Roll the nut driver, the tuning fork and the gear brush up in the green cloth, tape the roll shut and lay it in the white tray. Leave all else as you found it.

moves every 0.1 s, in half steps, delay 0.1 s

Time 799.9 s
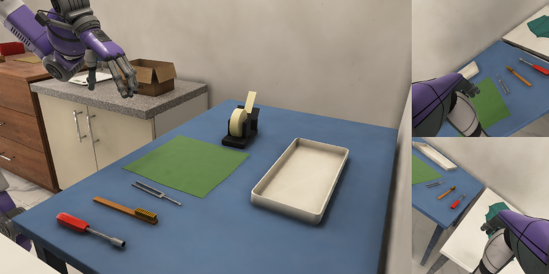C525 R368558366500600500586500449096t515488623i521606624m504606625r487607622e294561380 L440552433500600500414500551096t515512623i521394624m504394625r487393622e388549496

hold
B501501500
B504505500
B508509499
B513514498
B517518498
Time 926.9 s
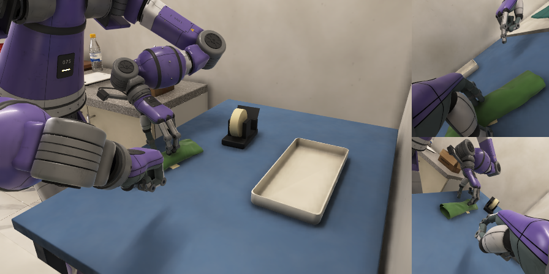C525 R472583365513597522535475590000t533578594i529610621m505540564r490538559e394541360 L471591432516598487422521560050t515486625i524421625m506420625r490460566e500540503

L510498493i500499500
L510498491
L512500490m500501500
L512504490
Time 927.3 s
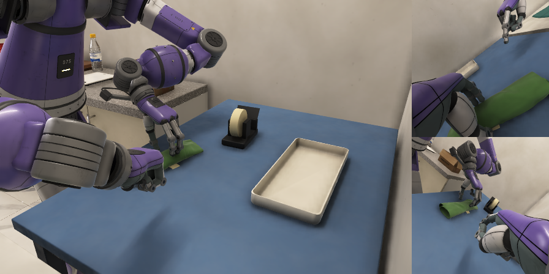C525 R472583365513597522535475590000t533578594i529610621m505540564r490538559e394541360 L473591431516598487422520560051t515486625i524421625m506420626r490460566e501539503

L510504493
L510504493
L510506493
L510506493
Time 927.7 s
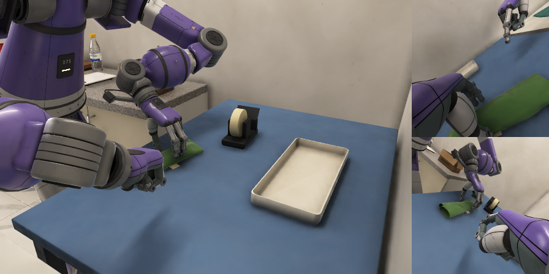C525 R472583365513597522535475590000t533578594i529610621m505540564r490538559e394541360 L475592429516598487422520560050t515486625i524421625m506421626r490460566e501539503

L510506493
hold
L503502497
hold
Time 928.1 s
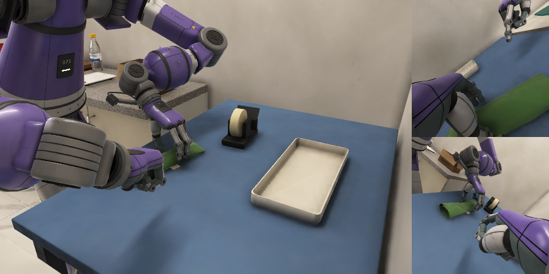C525 R472583365513597522535475590000t533578594i529610621m505540564r490538559e394541360 L477593427516598487422520560051t515486625i524421625m506421626r490460566e501539503

Lt500499500
L500500500t500502500i500497500m500497500
L501492504503500501500t500509499i500492500m500491499
L503486510506500504500t501511499i500492500
L505488515510500512500t500507500m500494500
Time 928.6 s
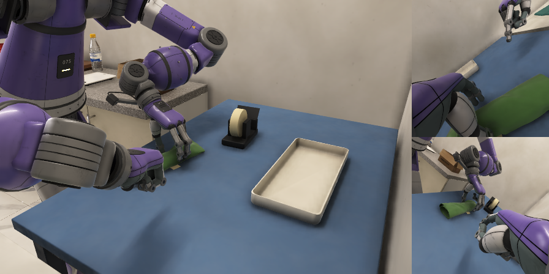C525 R472583365513597522535475590000t533578594i529610621m505540564r490538559e394541360 L477593427515598488422520560056t515489624i524417625m506418626r490460566e501538503

L505496517514500519500
L505504515514500519500t500499500
L504512513511500515500t500499500e507484510
L501518508507500510500
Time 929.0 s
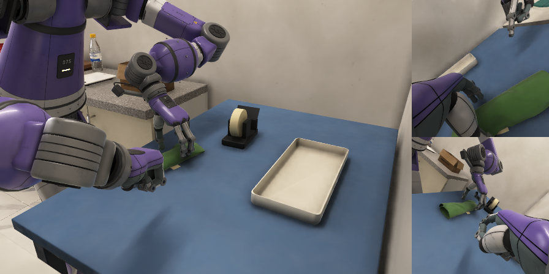C525 R472583365513597522535475590000t533578594i529610621m505540564r490538559e394541360 L478592431505600497421506561069t515496624i524412625m506411626r490460566e503535507

L501522504
L501516502
hold
hold
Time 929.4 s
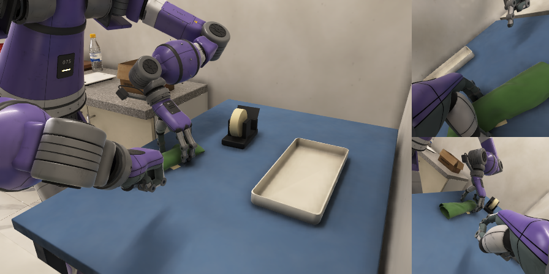C525 R472583365513597522535475590000t533578594i529610621m505540564r490538559e394541360 L478595432500600500421500561068t515495624i524412625m506411626r490460566e503535507

Lt500496500i500503500m500503500
Lt500494500i500506500m500505500
Lt500494500m500505500
Lt500495500i500506500m500505500
Lt500495500i500505500m500505500
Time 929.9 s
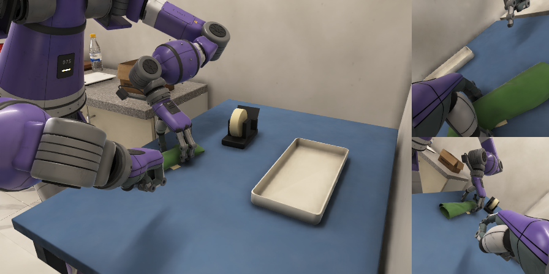C525 R472583365513597522535475590000t533578594i529610621m505540564r490538559e394541360 L478595432500600500421500561057t515489624i524418625m506417626r490460566e503535507

Li500505500m500505500
Lt500496500i500505500m500505499
Lt500496500i500505500m500506499
Lt500496500i500505500m500505500
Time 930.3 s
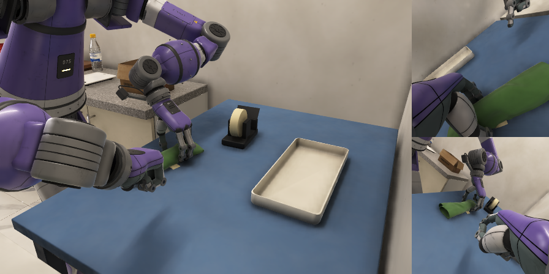C525 R472583365513597522535475590000t533578594i529610621m505540564r490538559e394541360 L478595432500600500421500561047t515485624i524423625m506422625r490460566e503535507

Lt500496500i500505500m500504500
Lt500496500i500505500m500504500
Lt500496500i500505500m500505500
Lt500495500i500506500m500505500
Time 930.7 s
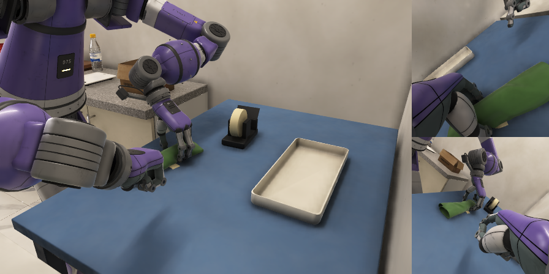C525 R472583365513597522535475590000t533578594i529610621m505540564r490538559e394541360 L478595432500600500421500561038t515481624i524429625m506428625r490460566e503535507

Lt500495500i500506500m500505500
Lt500495500i499506500m500505500
Lt500495500i499507500m500505500
Lt500494500i499507500m500506500
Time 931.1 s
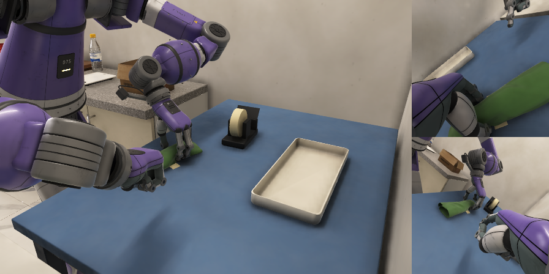C525 R472583365513597522535475590000t533578594i529610621m505540564r490538559e394541360 L478595432500600500421500561033t515480625i524433626m506432626r490460566e503535507

Lt500498499i500508499m500506499
Lt500498499i500509499m500507499
Li500504499m500507499
Lt501497500m500506500
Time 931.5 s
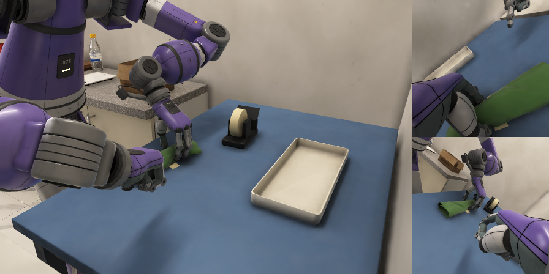C525 R472583365513597522535475590000t533578594i529610621m505540564r490538559e394541360 L478595432500600500421500561030t514482625i524438626m507437626r490460566e503535507

Lt501497500m500506500
Lm500507499
Lt500492499i499505499m499504498
Lt500487498i499507498m499506497r500499498
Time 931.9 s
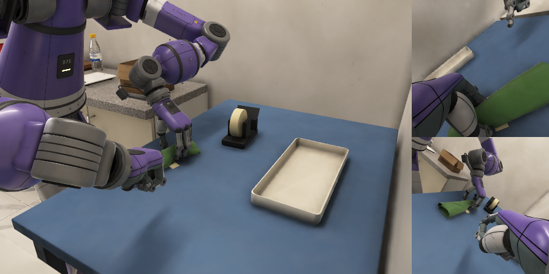C525 R472583365513597522535475590000t533578594i529610621m505540564r490538559e394541360 L478595432500600500421500561030t515484625i524438626m507440627r490460566e503535507

Lt501484498i499508498m499507497r500500497
Lt501485498m500506497
L498502501r500500497
Lt501487498i499507498m500506498r500500497
